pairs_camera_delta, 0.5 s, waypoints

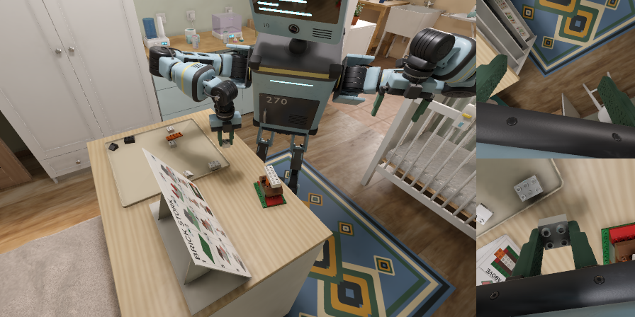R -48 -64 935, -1 74 68, 97 -15 19, 31. L 498 -140 759, -2 74 67, 97 18 -18, 110. Base. Camera 1583, 2 -74 -67

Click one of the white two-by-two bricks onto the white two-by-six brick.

R: position x=+147 y=+49 z=-66 rotation rx=-0.3 ry=+0.1 rz=-0.2 grip=-31 | L: position x=+0 y=+0 z=+0
